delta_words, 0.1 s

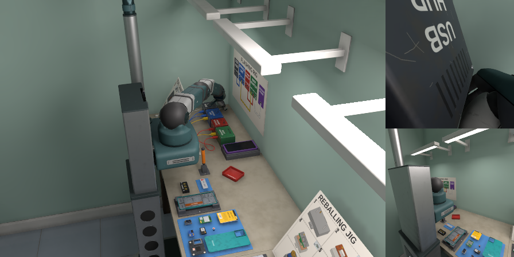R 172 1094 2031, 46 88 11, -23 0 97, 5, tips 17 30 108, 19 56 109, 6 44 68. Base. Camera 1095, -1 52 85, 100 3 0

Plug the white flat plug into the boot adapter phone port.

R right 1 up 12 tipright 1 close 5t502521486i505476483m500500497 B500500500
